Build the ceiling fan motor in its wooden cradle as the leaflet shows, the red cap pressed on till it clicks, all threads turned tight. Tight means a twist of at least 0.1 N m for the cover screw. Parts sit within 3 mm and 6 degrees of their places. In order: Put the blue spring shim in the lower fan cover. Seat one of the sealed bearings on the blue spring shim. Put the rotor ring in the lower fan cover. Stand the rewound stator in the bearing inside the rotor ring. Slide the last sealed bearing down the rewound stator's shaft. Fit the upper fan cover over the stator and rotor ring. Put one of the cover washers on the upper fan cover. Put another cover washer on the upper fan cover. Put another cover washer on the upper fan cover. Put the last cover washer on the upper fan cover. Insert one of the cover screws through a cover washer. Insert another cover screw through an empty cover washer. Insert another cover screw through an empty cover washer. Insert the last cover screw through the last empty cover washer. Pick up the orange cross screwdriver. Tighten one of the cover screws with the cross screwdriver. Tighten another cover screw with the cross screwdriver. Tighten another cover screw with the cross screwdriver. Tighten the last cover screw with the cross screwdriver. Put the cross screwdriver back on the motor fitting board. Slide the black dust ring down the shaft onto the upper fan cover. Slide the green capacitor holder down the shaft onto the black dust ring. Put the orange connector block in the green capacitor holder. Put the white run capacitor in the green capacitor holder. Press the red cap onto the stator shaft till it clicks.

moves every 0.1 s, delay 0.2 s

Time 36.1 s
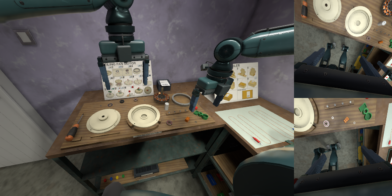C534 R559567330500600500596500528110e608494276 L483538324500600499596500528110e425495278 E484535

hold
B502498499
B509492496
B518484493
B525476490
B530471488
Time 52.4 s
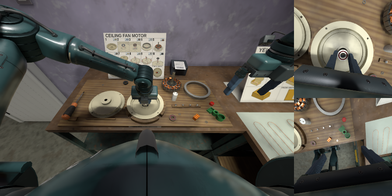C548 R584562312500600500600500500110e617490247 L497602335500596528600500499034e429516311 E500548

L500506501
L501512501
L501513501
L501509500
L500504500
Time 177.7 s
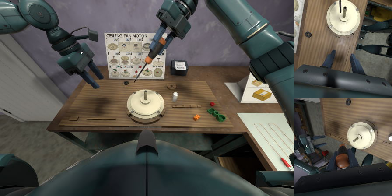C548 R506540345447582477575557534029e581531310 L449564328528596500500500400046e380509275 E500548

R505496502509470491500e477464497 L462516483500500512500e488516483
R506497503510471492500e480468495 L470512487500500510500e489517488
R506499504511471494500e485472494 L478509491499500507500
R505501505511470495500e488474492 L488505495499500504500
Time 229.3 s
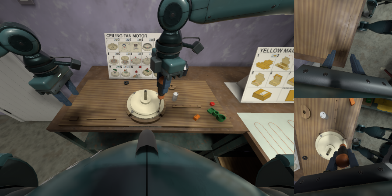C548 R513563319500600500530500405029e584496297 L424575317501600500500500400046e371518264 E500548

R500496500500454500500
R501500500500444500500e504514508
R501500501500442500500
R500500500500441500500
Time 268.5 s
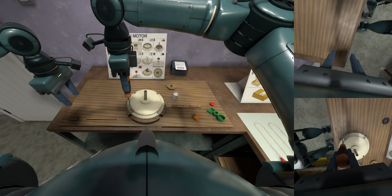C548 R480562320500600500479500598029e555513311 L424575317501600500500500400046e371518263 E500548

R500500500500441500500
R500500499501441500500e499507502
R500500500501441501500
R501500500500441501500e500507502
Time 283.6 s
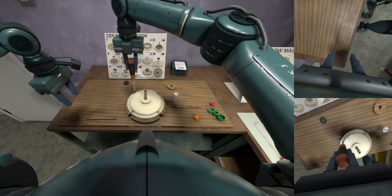C548 R482563353500600500598500480029e543518311 L424575317501600500500500400046e371518264 E500548

R500506502500560500500e502498500
R499506502500560500500e502498499
R499506502500560500500e500498500
R499505501500556499500
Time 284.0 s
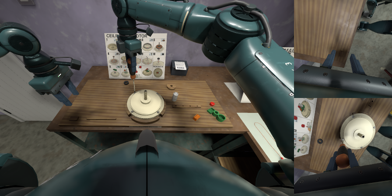C548 R482563353500600500548500412029e543517311 L424575317501600500500500400046e371518264 E500548

R499500501501535500500
R500494501501509500500
R500493501501479501500
R500495500501454500500
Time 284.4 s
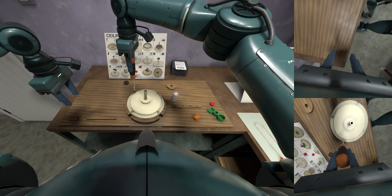C548 R482563353500600500477500403029e543515310 L424575317501600500500500400046e371518263 E500548

R500499500500443500500e500503500
R500500500500441500500
R500500500500441500500
R500500500501441500500e502502500
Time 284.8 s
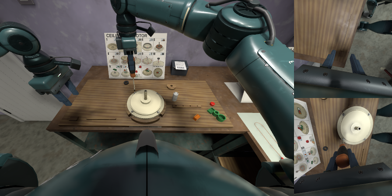C548 R482561353500600501531501405029e543515310 L424575317501600500500500400046e371518263 E500548

R500500500501441501500
R501499500500441501500
R500500500500441500500e499503500
R499500500501441500500
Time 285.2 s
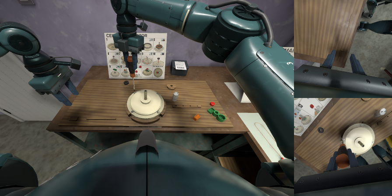C548 R482561353499600501593501463029e543517311 L424575317501600500500500400046e371518263 E500548

R500500500501441500500
R501501500501441500500e500502501
R500500500501441500500
R500499500501441500500
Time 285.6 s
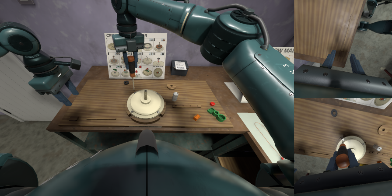C548 R482561353499600500588500548029e543519311 L424575317501600500500500400046e371518263 E500548

R500500500500441500500e498502500
R500500500500441500500
R500500500500441501500
R500500500501441501500e500501501
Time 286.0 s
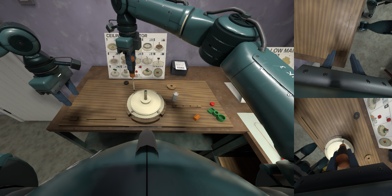C548 R482561354500600500519500598029e543519311 L424575317501600500500500400046e371518263 E500548

R500500500501441500500
R500499500501441500500
R500500500501441501500e501501501
R500500500501440501500
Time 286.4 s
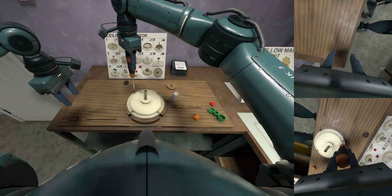C548 R482561354500600500436500577029e542520312 L424575317501600500500500400046e371518263 E500548

R500500500501440500500
R500500500500441500500e498501500
R500500500500441500500
R500500500501445501500
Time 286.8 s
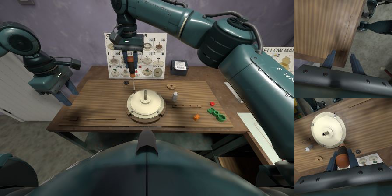C548 R481561353500600500400500499029e542521312 L424575317501600500500500400046e371518263 E500548

R500500499501465501500
R500500500500487500500
hold
hold
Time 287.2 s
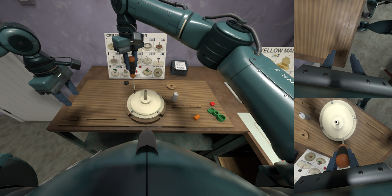C548 R481561353500600501426500433029e543522312 L424575317501600500500500400046e371518263 E500548

R500506500
R501511499500504500500e503503502
R501509500500525500500e504501501
R500505500500547500500e501500501
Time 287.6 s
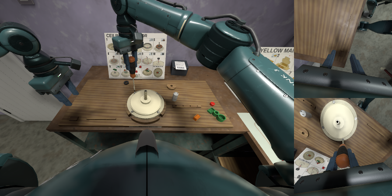C548 R481562353500600500427500431029e543523312 L424575317501600500500500400046e371518263 E500548

R499505500499557499500e500500499
R499505500499559499500e498501500
R499505500499560500500e501501500
R499505500499560500500e501501500
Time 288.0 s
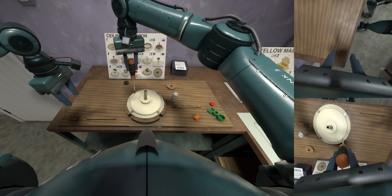C548 R482563353500600501402500481029e543522312 L424575317501600500500500400046e371518264 E500548

R499505500499560500500e500501500
R498505500499560500500e500501500
R498505500499560500500e500501500
R498505501500559501500e501501501
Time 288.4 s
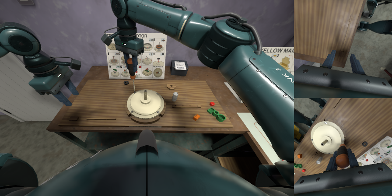C548 R482563353501600500423500564029e543521312 L424575317501600500500500400046e371518264 E500548

R498505501500559501500e501501501
R498505501500560501500e502501501
R498505501500560501500e502500501
R499505502500560501500e503500501
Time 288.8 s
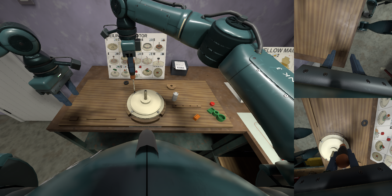C548 R482563353501600500499500600029e542521312 L424575317501600500500500400046e371518264 E500548

R499505502500560501500e503500501
R499505502501560501500e504500501
R499505502501560500500e503500500
R499505502501560500500e501499501
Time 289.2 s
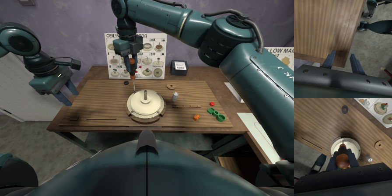C548 R482564353501600499577500564029e542520312 L424575317501600500500500400046e371519264 E500548

R499505502501560500500e504499500
R500505502501560500500e503499501
R500505502501560500500e504498500
R500505502500560500500e502498500
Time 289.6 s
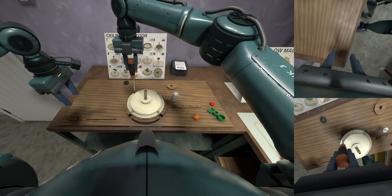C548 R482564353501600499598499482029e543519312 L424575317501600500500500400046e371518264 E500548

R500505502500560499500e501498499
R500505502500560499500e502498499
R500505501500560499500e501498500
R500504501500556499500e500499500
